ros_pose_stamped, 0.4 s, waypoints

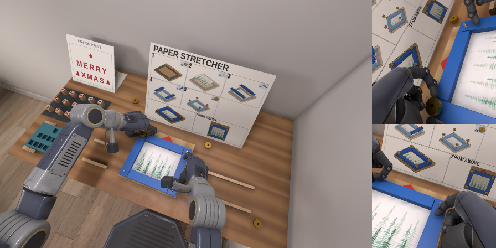R 407 -59 847, 0 43 -90, 100 -2 -1, 48, tips 16 4 124, 15 90 124, 6 43 74, -10 40 66, -22 39 59. L 482 124 834, 0 0 -100, -71 70 0, 13, tips 8 -28 107, 27 -66 108, 6 -45 69, -10 -42 61, -21 -40 56. Base. Camera 261 -104 1470, 45 12 -88, 33 -94 4
right_pose: {position: {x: 0.4066, y: -0.0593, z: 0.8465}, orientation: {x: -0.698, y: -0.681, z: -0.156, w: 0.157}}
right_gripper: {position: 0.0475}
right_thumb: {thumb_x: 0.0164, thumb_y: 0.0044, thumb_z: 0.1240}
right_index: {index_x: 0.0149, index_y: 0.0904, index_z: 0.1240}
right_middle: {middle_x: 0.0064, middle_y: 0.0435, middle_z: 0.0744}
right_ring: {ring_x: -0.0098, ring_y: 0.0401, ring_z: 0.0662}
right_little: {little_x: -0.0216, little_y: 0.0390, little_z: 0.0594}
left_pose: {position: {x: 0.4822, y: 0.1244, z: 0.8342}, orientation: {x: -0.386, y: 0.922, z: 0.001, w: 0.001}}
left_gripper: {position: 0.0128}
left_thumb: {thumb_x: 0.0079, thumb_y: -0.0280, thumb_z: 0.1065}
left_index: {index_x: 0.0270, index_y: -0.0662, index_z: 0.1085}
left_middle: {middle_x: 0.0062, middle_y: -0.0454, middle_z: 0.0691}
left_ring: {ring_x: -0.0097, ring_y: -0.0417, ring_z: 0.0615}
left_little: {little_x: -0.0211, little_y: -0.0404, little_z: 0.0557}
base: {forward: 0.0000, left: 0.0000, turn_left: 0.000}

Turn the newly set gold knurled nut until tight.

right_pose: {position: {x: 0.4037, y: -0.0591, z: 0.8379}, orientation: {x: -0.698, y: -0.682, z: -0.150, w: 0.159}}
right_gripper: {position: 0.0513}
right_thumb: {thumb_x: 0.0131, thumb_y: 0.0018, thumb_z: 0.1235}
right_index: {index_x: 0.0141, index_y: 0.0933, index_z: 0.1239}
right_middle: {middle_x: 0.0064, middle_y: 0.0435, middle_z: 0.0746}
right_ring: {ring_x: -0.0098, ring_y: 0.0401, ring_z: 0.0663}
right_little: {little_x: -0.0216, little_y: 0.0388, little_z: 0.0598}
left_pose: {position: {x: 0.4824, y: 0.1241, z: 0.8343}, orientation: {x: -0.386, y: 0.922, z: 0.001, w: 0.000}}
left_gripper: {position: 0.0000}
left_thumb: {thumb_x: 0.0190, thumb_y: -0.0319, thumb_z: 0.1050}
left_index: {index_x: 0.0178, index_y: -0.0615, index_z: 0.1069}
left_middle: {middle_x: 0.0063, middle_y: -0.0454, middle_z: 0.0683}
left_ring: {ring_x: -0.0098, ring_y: -0.0417, ring_z: 0.0608}
left_little: {little_x: -0.0211, little_y: -0.0405, little_z: 0.0553}
base: {forward: -0.0003, left: 0.0001, turn_left: 0.000}
